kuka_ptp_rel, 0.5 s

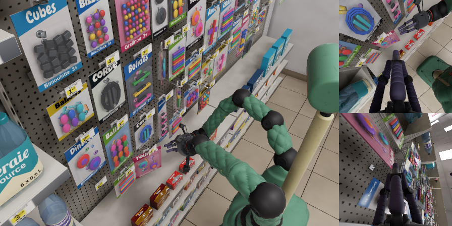R joints 12 44 23 92 97 74 13, 597 -9 314, 40 91 10, -91 41 0, 24. L joints -19 -12 5 127 -24 28 5, 455 104 519, 58 -28 -76, -43 -90 0, 24. Torso joints 115. Camera -15 834 1557, 42 -59 -69, -81 -58 0

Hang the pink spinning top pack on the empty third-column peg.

R: PTP_REL {A1 3.72, A2 -4.65, A3 0.88, A4 14.16, A5 -0.79, A6 2.10, A7 -10.68}
R: GRIP(62.7)
L: PTP_REL {A1 0.07, A2 0.08, A3 0.05, A4 0.00, A5 -0.01, A6 -0.12, A7 -0.02}
